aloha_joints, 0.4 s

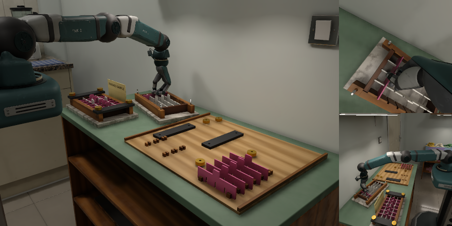R joints -21 81 28 72 41, 675 269 885, -57 20 -79, 74 -28 -61, 0, tips 37 57 116, 20 42 118, 5 40 110. Torso joints 703. Base. Camera -96 -826 1254, 58 74 -33, 78 -62 -1
[-0.361, 1.421, 0.482, 1.251, 0.715, 0.00, 0.037, 0.057, 0.116, 0.020, 0.042, 0.118, 0.005, 0.040, 0.110, 0.703, 0.000, 0.000, 0.000]

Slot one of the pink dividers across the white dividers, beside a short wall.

[-0.360, 1.423, 0.486, 1.250, 0.716, 0.00, 0.041, 0.047, 0.120, 0.020, 0.042, 0.118, 0.005, 0.040, 0.110, 0.703, 0.000, 0.000, 0.000]
